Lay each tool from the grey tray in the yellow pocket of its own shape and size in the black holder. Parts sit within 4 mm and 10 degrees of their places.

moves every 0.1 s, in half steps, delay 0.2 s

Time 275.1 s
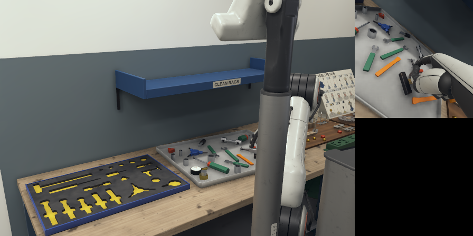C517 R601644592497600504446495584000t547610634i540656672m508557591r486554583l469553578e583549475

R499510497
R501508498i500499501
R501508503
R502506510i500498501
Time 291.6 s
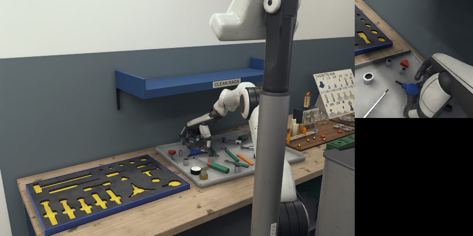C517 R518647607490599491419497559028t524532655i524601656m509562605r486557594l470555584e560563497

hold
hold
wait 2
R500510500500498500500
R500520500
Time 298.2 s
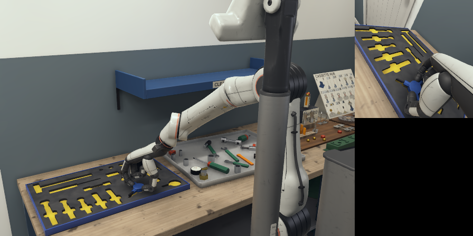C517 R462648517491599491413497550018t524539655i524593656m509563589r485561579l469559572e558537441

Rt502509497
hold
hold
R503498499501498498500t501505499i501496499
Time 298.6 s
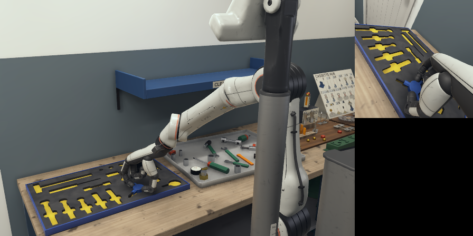C517 R462649517491599491413497550018t524539655i524593656m509563589r485561579l469559572e557537442

Rt499500500i500499500
R502498501499500502500t499499500i500501500
R502498501496500503500t499498500i500502500
Rt500498500i500502500
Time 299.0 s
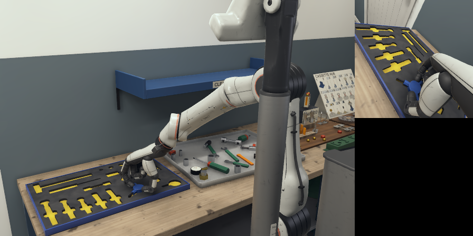C517 R462649517492599491413497549018t525539655i524594656m509563589r485561579l469559572e557537442

R501496498500500500500t500497500i500503500m500500501r500500501l500500501
Rt499495500i499505500m500499507r500499502l500500504
R503492499m500499508r500497508l500499505
R515482506503500499500m500500509r500498505l501497507
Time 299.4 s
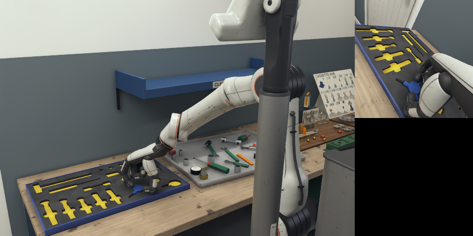C517 R462648517491599490413497549022t524536655i524596656m509563589r485561580l469559573e557537442

R531474514m500500508r501496506l501498504
R558476528503498499500m500499507r501497505l501500502
R584482539504496497500l501500502
R598486546504496497500m500500502r500500503l500500502
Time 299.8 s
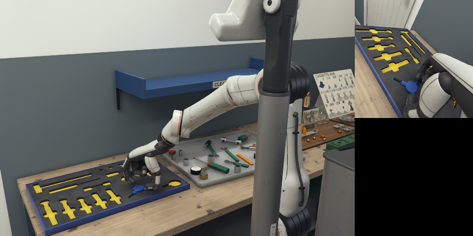C517 R465645518491599491413497549028t523532655i523600656m509562601r486557587l469557580e559537440

R600492547505496496500r499501502l500500502
R600494547505494496500l500500502
R602494546503494495500r500501502
R602496546503496495500l501499501
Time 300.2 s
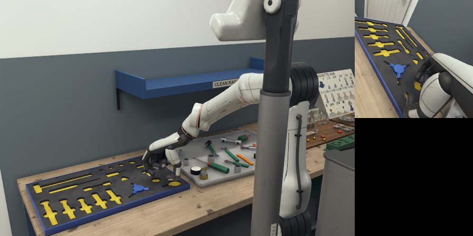C517 R484642528492600495412496547028t523532655i523601656m509562605r486556592l469557582e562537437

R601496548505496494500r500501501l501499501
R598496546505496494500
R594500544503496495500
R576510535502496496500
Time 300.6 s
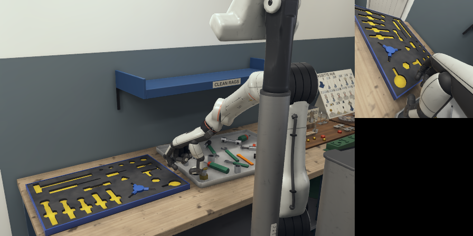C517 R506641538494600498410495543028t523532655i523601656m509562605r486557594l470556584e563537438

R555518524502498496500
R529516513502498496500
R511512506
hold
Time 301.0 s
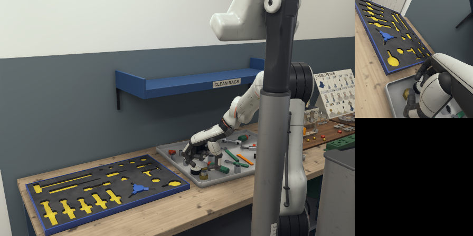C517 R521642546495600500409495541028t523532655i523601656m509562605r486557594l470556584e563537444

hold
hold
R503512499500502500500t500505500i500497500
R503522499t501506500i501495500
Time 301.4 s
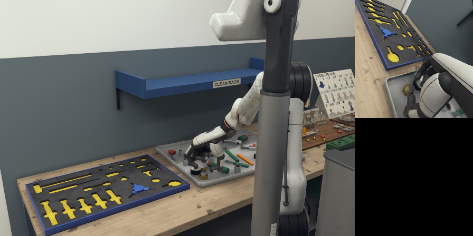C517 R523644547496600501408496540028t523532655i523601656m509562605r486557594l470556584e563537445

R501522498501502498500i501495500
R501514498t501504499i501496499m500500499r500500499l500500499
Rt500500499i500499500m500500501r500501500l500499500
Rt500502499i500496499m500500499r500500499
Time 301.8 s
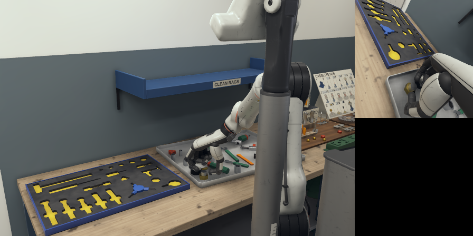C517 R524648547497600501409497541020t524537655i524596656m509562605r486557594l470556584e563538446

Rt500507498i501491497m500500496r500500496l500501497
Rt500500501i500501501m500500501r500500501l500500501
R500500500t500499501i500500501m500500502r500500502
Rt500501502i500497502
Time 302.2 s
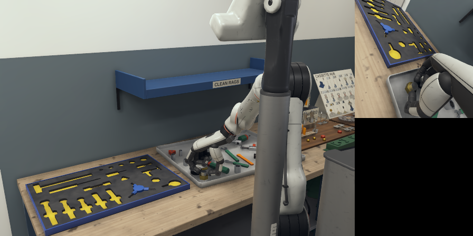C517 R524648547497600501409497541016t524540654i524593656m509562604r486557593l470555584e563538446

Rt500504500i500495500l501500500
R501498498t500505500i500495500
Rt500504500i500495500
Ri501495500
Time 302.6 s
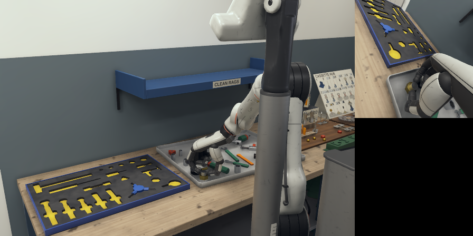C517 R524649547497600501409497541011t524543655i525589657m509562605r486557594l470555585e563538446

Rt500499499i500499499
Rt501502498i501497498m500500498r500500497l500501498
Rt501505497i501494496m500500495r500500496l501500496
Rt501506497r500500496l501501496
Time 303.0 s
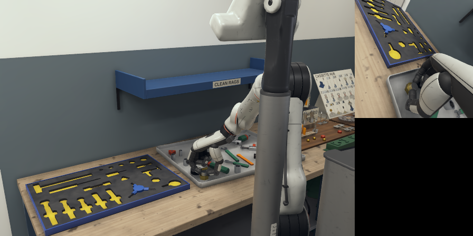C517 R524648547497600501409497541008t524545655i525586657m509562605r486557594l470555585e563538446

Rt501508498i501493498m500500495r500500496l501501496
R500490500m500500496r500500496l501501496
R500484500m500500496r500500496l500501497
R501480498i501493497m500500496r500501496l500501497
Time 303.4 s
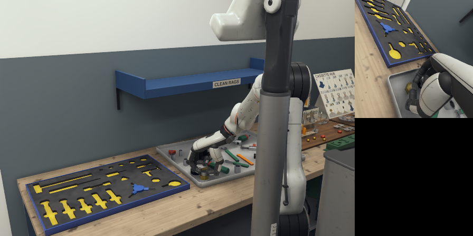C517 R524649547497600501409497541006t525546654i525585656m509562599r486557589l470556580e563538446

R501482498m500500496r499501496l500501497
R501486498m500500496r499501496l500501497
Rm500501496l500501497
Rr500502498
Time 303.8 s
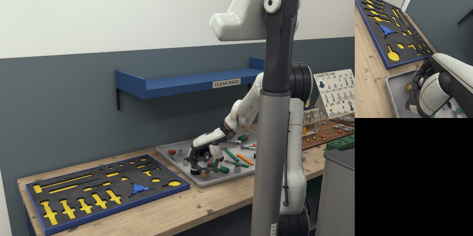C517 R524645547497600501409497541006t525546654i525585657m509562594r486558584l470558575e563537444

R500498500m500502498r500502498l500501499
hold
Rr499502499
R498496499
R490484497502496501500
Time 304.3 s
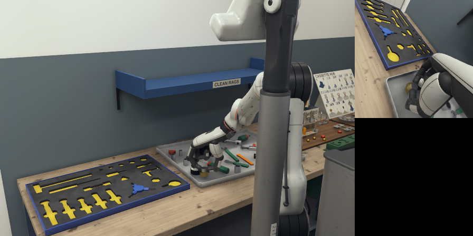C517 R524645547497600501409497541007t525546654i525585657m509564589r486560580l469560572e563537444

R476472494502492501500
R447474489499486502500
R422482485499480502500
R408492482499476502500
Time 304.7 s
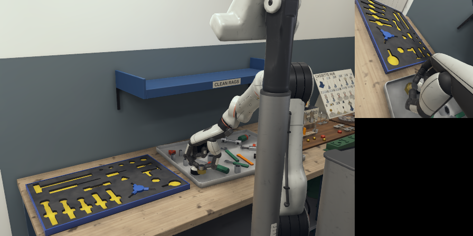C517 R520641546497600502407496538007t525546654i525585657m509564589r485561580l469560572e563537443

R403494479501474503500
R403496479501474503500
R402496481500474504500
R406498481500474504500
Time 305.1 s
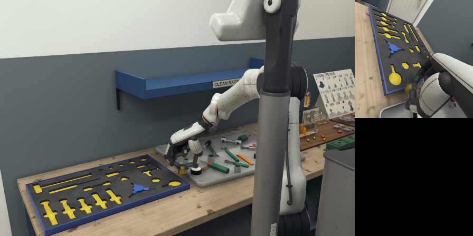C517 R500639542497600501402496520007t525546654i525585657m509564589r485561580l469560572e560538447

R413502482500476504500
R435510487500482504500
R459518492498490504500
R480516494499496502500
